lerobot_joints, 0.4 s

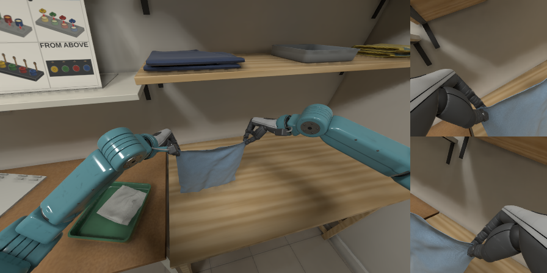R joints 49 69 -38 117 67 -52 41, 516 -264 293, 14 37 -92, 97 12 20, 0, tips 15 40 125, 16 53 126, 6 45 63. L joints 57 20 -49 118 26 -85 66, 510 4 292, 15 -40 -91, -98 7 -20, 0, tips 13 -39 124, 17 -50 125, 6 -45 63. Torso joints 326. Base. Head -12 38. Camera 146 -18 635, 77 -16 -62, -21 -98 0
{"right_j1.pos": 49.1, "right_j2.pos": 68.6, "right_j3.pos": -37.7, "right_j4.pos": 117.2, "right_j5.pos": 67.0, "right_j6.pos": -52.3, "right_j7.pos": 40.8, "right_grip.pos": 0, "right_thumb_x.pos": 15.2, "right_thumb_y.pos": 39.8, "right_thumb_z.pos": 125.2, "right_index_x.pos": 16.4, "right_index_y.pos": 53.4, "right_index_z.pos": 126.1, "right_middle_x.pos": 6.4, "right_middle_y.pos": 45.2, "right_middle_z.pos": 62.6, "left_j1.pos": 56.6, "left_j2.pos": 20.2, "left_j3.pos": -49.5, "left_j4.pos": 117.7, "left_j5.pos": 26.0, "left_j6.pos": -85.0, "left_j7.pos": 66.2, "left_grip.pos": 0, "left_thumb_x.pos": 12.8, "left_thumb_y.pos": -39.4, "left_thumb_z.pos": 124.4, "left_index_x.pos": 16.9, "left_index_y.pos": -49.9, "left_index_z.pos": 125.2, "left_middle_x.pos": 6.5, "left_middle_y.pos": -44.8, "left_middle_z.pos": 62.8, "t1.pos": 326.2, "forward.pos": 0.0, "left.pos": 0.0, "turn_left.pos": 0.0, "pan.pos": -12.0, "tilt.pos": 38.1}

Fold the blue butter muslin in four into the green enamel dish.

{"right_j1.pos": 42.7, "right_j2.pos": 74.7, "right_j3.pos": -37.6, "right_j4.pos": 123.5, "right_j5.pos": 65.1, "right_j6.pos": -47.6, "right_j7.pos": 45.0, "right_grip.pos": 0, "right_thumb_x.pos": 18.7, "right_thumb_y.pos": 72.9, "right_thumb_z.pos": 108.9, "right_index_x.pos": 22.9, "right_index_y.pos": 21.0, "right_index_z.pos": 108.6, "right_middle_x.pos": 6.5, "right_middle_y.pos": 45.2, "right_middle_z.pos": 62.5, "left_j1.pos": 52.5, "left_j2.pos": 21.3, "left_j3.pos": -51.5, "left_j4.pos": 123.6, "left_j5.pos": 23.5, "left_j6.pos": -87.3, "left_j7.pos": 68.5, "left_grip.pos": 0, "left_thumb_x.pos": 19.4, "left_thumb_y.pos": -69.5, "left_thumb_z.pos": 109.7, "left_index_x.pos": 23.4, "left_index_y.pos": -19.5, "left_index_z.pos": 107.9, "left_middle_x.pos": 6.5, "left_middle_y.pos": -44.8, "left_middle_z.pos": 62.7, "t1.pos": 326.2, "forward.pos": 0.0, "left.pos": 0.2, "turn_left.pos": 0.0, "pan.pos": -12.1, "tilt.pos": 38.1}
